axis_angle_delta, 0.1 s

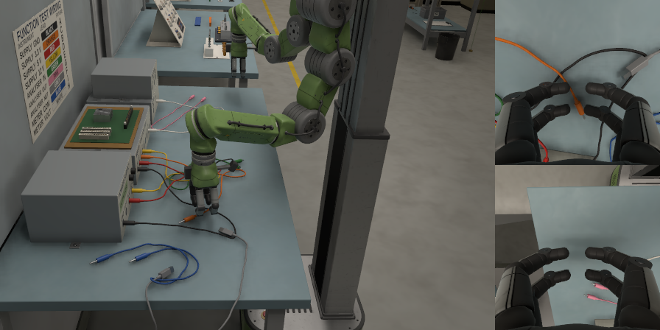R 254 -545 86, 0 0 -100, -2 100 0, 21, tips 19 -18 130, 18 18 131, -18 18 131, -18 -18 130. L 376 350 27, 0 0 -100, -24 97 0, 20, tips 19 18 131, 18 -18 131, -18 -18 131, -18 18 131. Base. Camera 354 1445 781, -7 -87 -49, -100 5 5

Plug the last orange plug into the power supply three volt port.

right position: 0.0 0.0 0.0; gripper: 2.1; thumb: 0.0 0.0 0.0; index: 0.0 0.1 0.0; middle: 0.0 0.1 0.0; ring: 0.0 0.0 0.0
left position: 0.1 -0.2 -0.2; rotation: -0.15 0.34 0.93 4.1; gripper: 2.0; thumb: 0.0 0.1 0.0; index: 0.0 0.1 0.0; middle: 0.0 0.0 0.0
base: 0.0 0.0 0.0
